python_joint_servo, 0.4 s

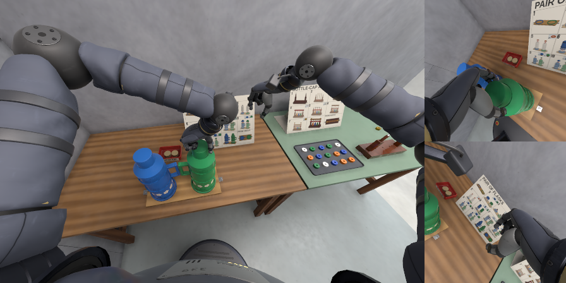R joints 87 44 -73 101 78 -71 21, 574 -129 1156, 0 0 -100, 80 59 0, 27, tips 15 17 124, 15 76 125, 7 43 74, -10 40 66, -21 39 59. L joints 112 14 -113 109 96 -97 160, 449 75 1072, -3 -10 -99, -31 -95 10, 68, tips 15 -5 124, 24 -88 125, 6 -88 125, -10 -40 66, -21 -39 60. Torso joints 773. Base. Camera 128 6 1482, 65 5 -76, 7 -100 0
right.servo_j([1.526, 0.776, -1.271, 1.771, 1.370, -1.232, 0.365])
right.gripper.move(0.027)
right.move_thumb(0.015, 0.017, 0.124)
right.move_index(0.015, 0.076, 0.125)
right.move_middle(0.007, 0.043, 0.074)
right.move_ring(-0.010, 0.040, 0.066)
right.move_little(-0.021, 0.039, 0.059)
left.servo_j([1.960, 0.247, -1.972, 1.895, 1.669, -1.691, 2.799])
left.gripper.move(0.068)
left.move_thumb(0.015, -0.005, 0.124)
left.move_index(0.024, -0.088, 0.125)
left.move_middle(0.006, -0.088, 0.125)
left.move_ring(-0.010, -0.040, 0.066)
left.move_little(-0.021, -0.039, 0.060)
torso.move(0.773)
base.move(0.000, 0.000, 0.000)

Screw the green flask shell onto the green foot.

right.servo_j([1.525, 0.776, -1.272, 1.771, 1.369, -1.231, 0.366])
right.move_little(-0.022, 0.039, 0.058)
left.servo_j([1.972, 0.249, -1.988, 1.918, 1.644, -1.662, 2.754])
left.gripper.move(0.058)
left.move_thumb(0.015, -0.008, 0.124)
left.move_index(0.024, -0.084, 0.125)
left.move_middle(0.006, -0.080, 0.125)
left.move_little(-0.021, -0.040, 0.060)
